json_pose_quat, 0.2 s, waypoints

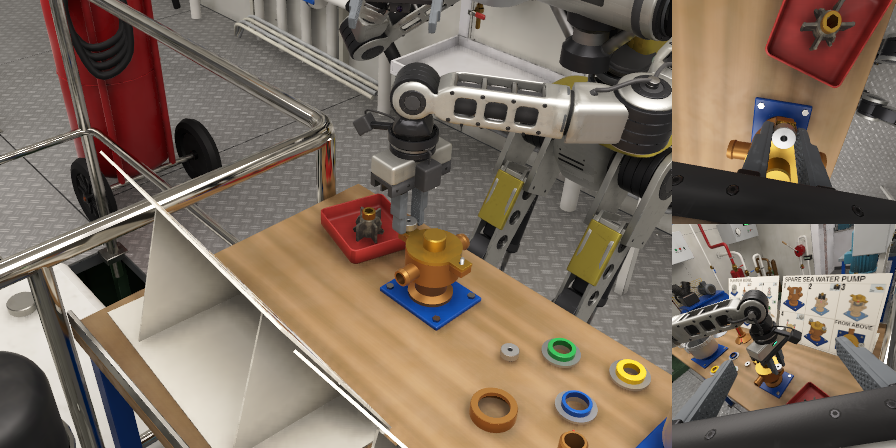R 423 -97 339, 73 61 -29, 64 -77 -1, 110. L 535 73 114, 0 0 -100, -100 3 0, 25. Base. Camera 1190 721 777, -50 -63 -59, -78 63 -1
{"right": {"position": [0.423, -0.097, 0.339], "rotation": [0.206, -0.756, -0.270, -0.559], "gripper": 0.110}, "left": {"position": [0.535, 0.073, 0.114], "rotation": [0.000, 0.696, -0.718, -0.001], "gripper": 0.025}, "base": [0.000, 0.000, 0.000]}

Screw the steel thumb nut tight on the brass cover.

{"left": {"position": [0.536, 0.074, 0.113], "rotation": [0.000, 0.313, -0.950, -0.001], "gripper": 0.000}}
